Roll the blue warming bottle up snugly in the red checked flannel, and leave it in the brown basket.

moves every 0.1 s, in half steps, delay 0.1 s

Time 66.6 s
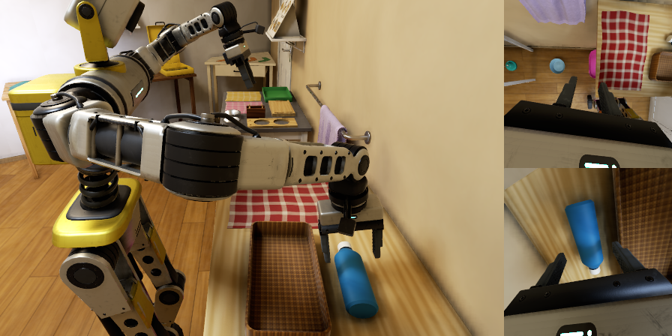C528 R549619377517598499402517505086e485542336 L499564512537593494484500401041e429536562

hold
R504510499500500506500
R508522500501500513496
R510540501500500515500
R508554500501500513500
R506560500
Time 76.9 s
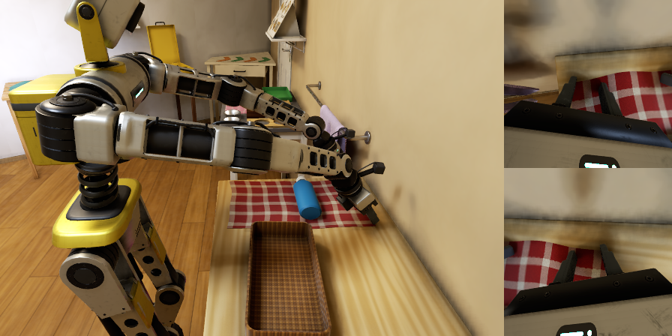C528 R580637438556581519532500405044e497563387 L579637484557580482470500404042e482569514

R500512506 L500514494
R499512510499500502490 L499514489499500502490
R498512514501500502490 L498514485499500504490
R498512514501500502490 L498514485501500504490
R498512514499498502490 L498514483499500504490
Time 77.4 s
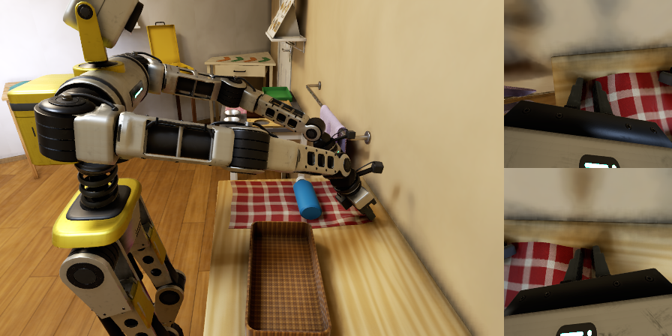C528 R581637440556581519531500405018e496565391 L579637481557580483471500404009e483569511

R498512514499498502491 L498514485499500502495
R497512510499500502495 L497514489499500502495e502496492
R498512506499500502495
hold
hold
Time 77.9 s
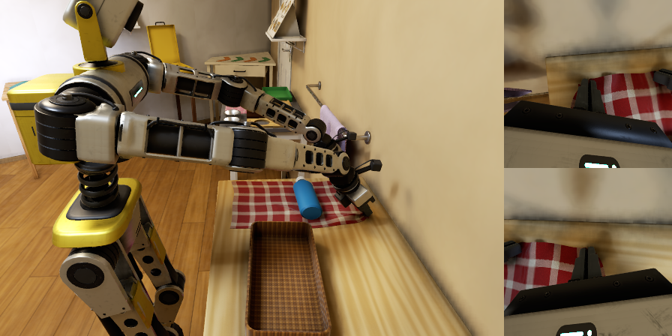C528 R581637442556580519532500405003e496566393 L579637479558580483471500404003e484568510

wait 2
R492500500 L490502497
R483484502 L482488497
R473458499 L473462501
R463436498 L465440501
R457432497 L458434501
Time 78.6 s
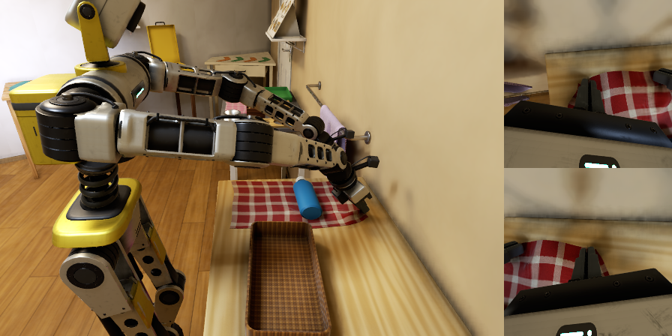C528 R576631442556581519532500405002e499554385 L575632479557580483471500404002e482561520

R455436498 L455436498
R449440499 L451442499
R442446499500502500500 L444448499e478458544
R434460499 L436460499500498500500e474462543
R426474499499504502500 L428474497499496502500
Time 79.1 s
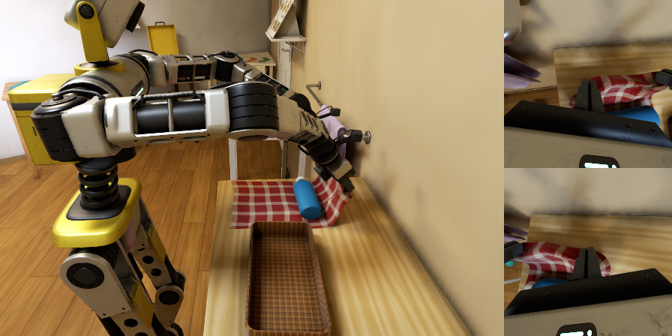C528 R562615442556581518531500405002e498538374 L560616479557580483471500404002e475549533

R422484498e492462483 L426484499499496502500
R421492500500504500500 L426492499500496500500
R423506500500506500500 L424508498500496500500
R425522501499506502500 L426522497499494502500
R430536500499506502500 L432536498499492502500
